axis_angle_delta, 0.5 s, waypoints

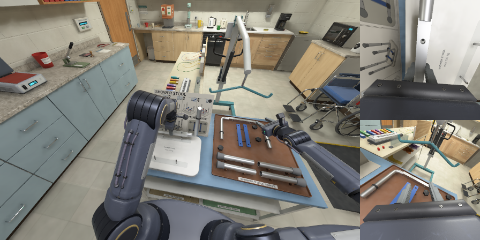R 643 -383 196, 88 18 -43, 35 -86 37, 46. L 545 156 98, 0 0 -100, -100 2 0, 25. Base. Camera 53 13 727, 69 12 -71, 18 -98 0

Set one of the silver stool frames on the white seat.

right position: 7.3 -10.9 -8.9; rotation: 0.45 0.54 -0.71 33.7
left position: 0.0 0.0 0.1; gripper: 0.0
base: 0.0 0.0 0.0
